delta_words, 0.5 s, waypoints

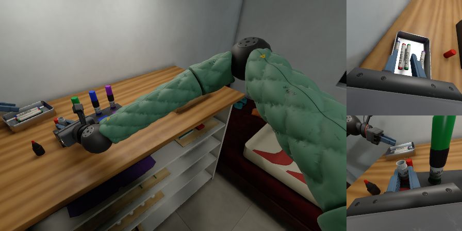R -399 380 455, -84 17 51, 52 0 85, 20. L -658 372 555, 47 57 67, 82 -1 -57, 32. Base. Camera 437, 0 59 81, 100 -1 0

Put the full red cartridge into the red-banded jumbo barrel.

R tipaway 0 close 20 L right 35 up 95 away 8 tipnear 2 cw 2 tipleft 2 B500500500
